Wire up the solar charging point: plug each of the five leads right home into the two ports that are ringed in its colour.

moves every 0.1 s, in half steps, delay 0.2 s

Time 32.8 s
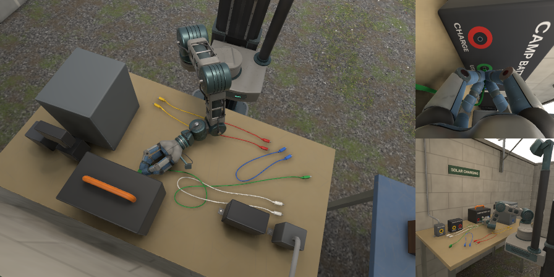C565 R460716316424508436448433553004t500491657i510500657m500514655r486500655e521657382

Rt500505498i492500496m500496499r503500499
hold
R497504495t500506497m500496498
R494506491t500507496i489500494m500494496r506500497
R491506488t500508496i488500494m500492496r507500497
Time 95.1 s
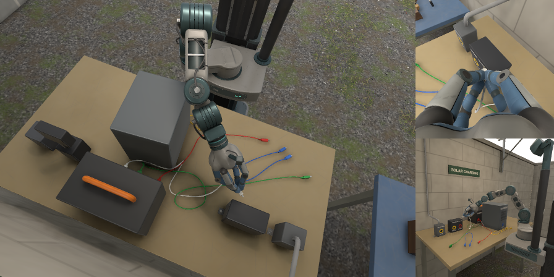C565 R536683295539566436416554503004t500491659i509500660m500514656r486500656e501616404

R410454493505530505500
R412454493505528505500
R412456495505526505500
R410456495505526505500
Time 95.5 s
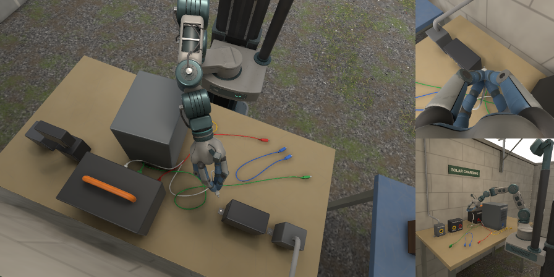C565 R516673294522570432417550524004t500491659i509500660m500514656r486500656e499613408

R409456497503526503500
R409458499503524503500
R406466504501524504500
R405476509501524504500
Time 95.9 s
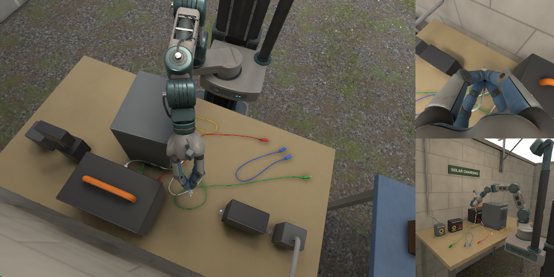C565 R496664293507572431422547541004t500491659i509500660m500514656r486500656e497612409

R403484515499524502500e480506509
R401488518498524500500
R401490524496524501500
R403488524494524501500
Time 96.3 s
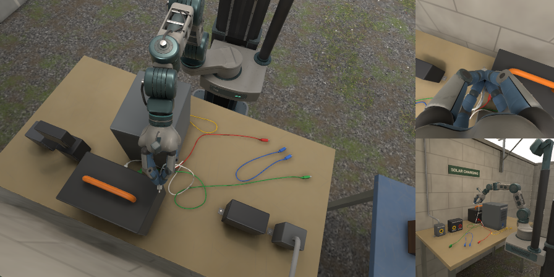C565 R475659295494572431430546555004t500491659i509500660m500514656r486500656e493613411

R406486527490524502500
R407484531488524501500
R416486529488524501500
R430486525488522501500
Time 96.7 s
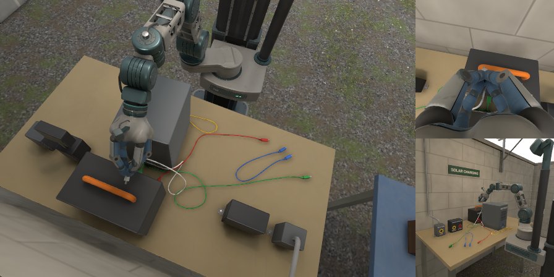C565 R453656301481569430440549564004t500491659i509500660m500514656r486500656e489612415

R449490521490516500500
R465492517492512500500
R483498508
hold
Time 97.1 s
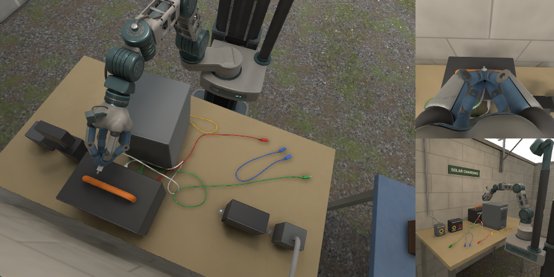C565 R439653306471563428450554567004t500491659i509500660m500514656r486500656e488612419

hold
hold
R500498500
hold
hold
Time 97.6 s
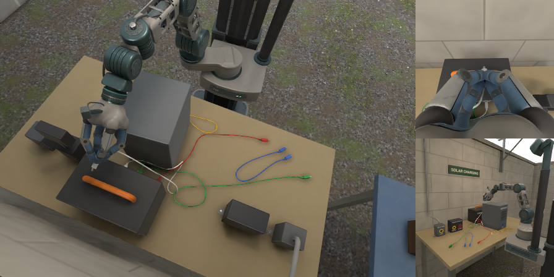C565 R438653307470562428451555568004t500491659i509500660m500514656r486500656e488611419

hold
R481492515504498501500
R459486533509496504500
R441484553512494505500
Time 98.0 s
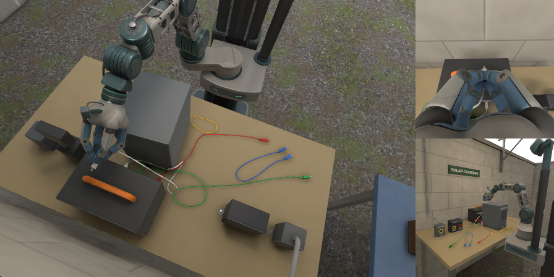C565 R437653307470563428450554568004t500491659i509500660m500514656r486500656e487612419

R438488567514492507500
R440496574514492505500
R449508576511494502500
R463538569508494500500e483506539
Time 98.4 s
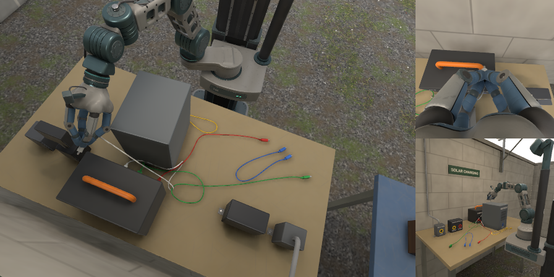C565 R424650321471568433445545570004t500491659i509500660m500514656r486500656e483612424

R480566561506494499500e487506540
R489580554503496497500
R492580553
R492580553497498497500
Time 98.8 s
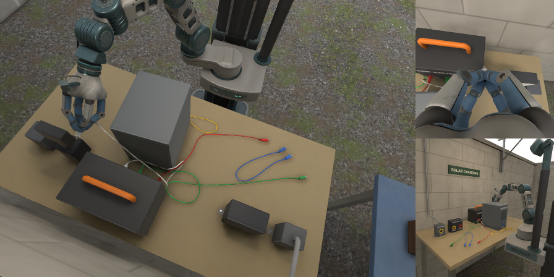C565 R418663335473571435442542570004t500491659i509500660m500514656r486500656e480612433

R490580554495500495500
R486584553491502496500
R483584549489502497500
R476584545487504497500
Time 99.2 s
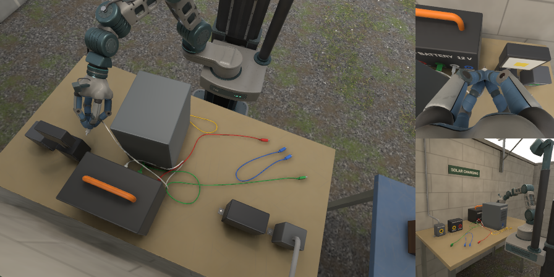C565 R416680346475569432443546568004t500491659i509500660m500514656r486500656e479613440

R466584539485506499500
R458584531485508499500e452540506
R452580522484508500500e445550503
R450570514486508501500
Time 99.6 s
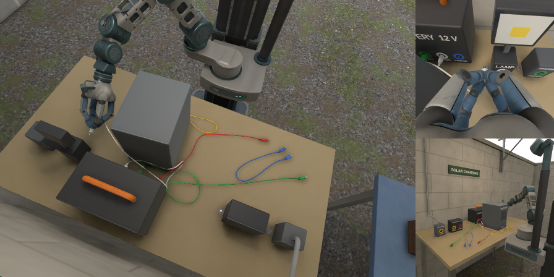C565 R409698354473562426447554565005t500491659i509500660m500514656r486500656e471619442

R450558508488508503500
R462542503490506502500
R472528503494504501500
R485514499497502503500
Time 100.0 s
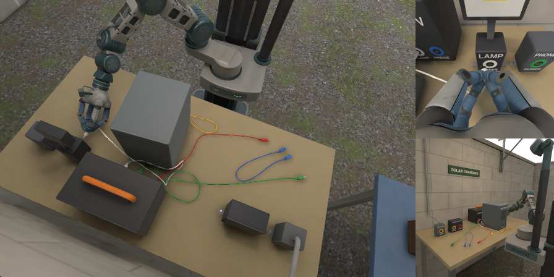C565 R399711356468555423450559563004t500491659i509500660m500514656r486500656e460629441

hold
hold
hold
hold
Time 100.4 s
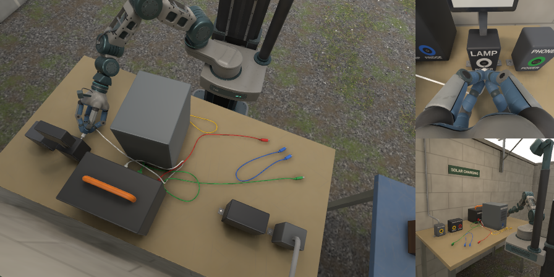C565 R397713356467553422450560562004t500491659i509500660m500514656r486500656e458631440

R499498496502498500500
R497498495502496500500
R496498493500496500500
R497500495500496500500
R497498495
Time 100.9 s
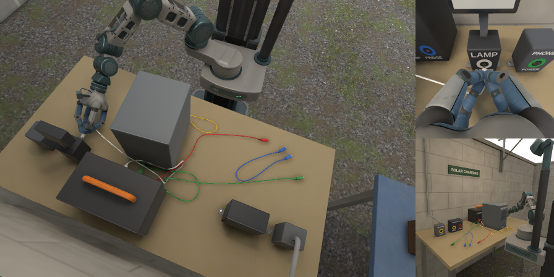C565 R397713355469554422448559562004t500491659i509500660m500514656r486500656e458631440

R497498495
R499500494
R499500494
Ri482500490
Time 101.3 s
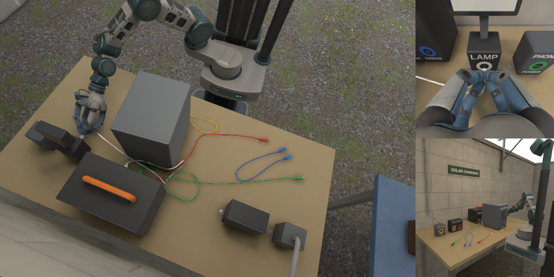C565 R396713354469554422448559561004t500491659i509500660m500514656r487500656e457632439

Rt500511494i485500491m500495497r505500497
Rt500510495i486500493m500496498r504500498
hold
hold
Rm500496498
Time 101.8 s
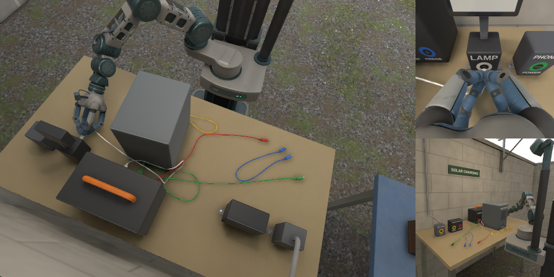C565 R396713354469554422448559561004t500491660i509500660m500514656r486500656e457632439

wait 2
R498502492500498498500
R497502486
R496502484
R496500483
R495498481
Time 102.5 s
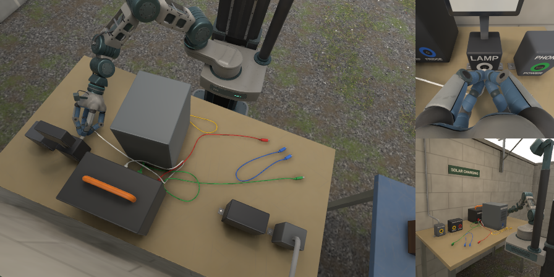C565 R396713353471555422448560561004t500491660i509500660m500514656r486500656e456633438

R495498479
Rt500508496i489500494m500499500r501500500
R497498480t500507496i490500494
hold
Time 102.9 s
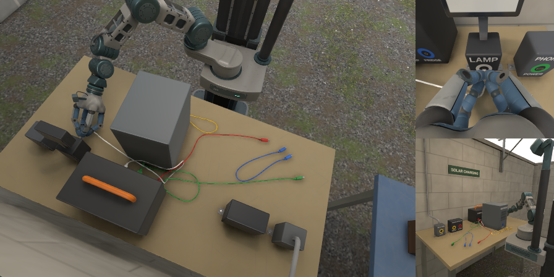C565 R395713352471555422449560561005t500491660i509500660m500514655r486500655e456633437

Rt500506496i492500494
Ri490500495
R501504494i491500495
R498506484
